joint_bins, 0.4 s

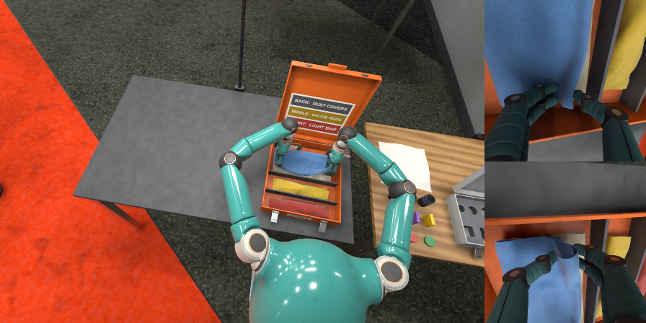R joints 120 44 -70 73 104 -104 -124, 553 -77 45, -24 0 -97, -97 -1 24, 20, tips 0 -19 146, 12 18 147, -12 18 147. L joints 116 57 -70 82 -76 103 -127, 547 164 42, -23 -1 -97, -97 -2 23, 20, tips 0 19 145, 12 -18 147, -12 -18 146. Torso joints 317. Base. Camera -53 285 1124, 46 5 -89, 19 -98 5

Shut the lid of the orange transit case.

135 129 122 126 143 122 129 41 128 128 128 128 128 128 128 128 128 136 129 121 126 143 134 129 42 128 128 128 128 128 128 128 128 128 127 128 128 128
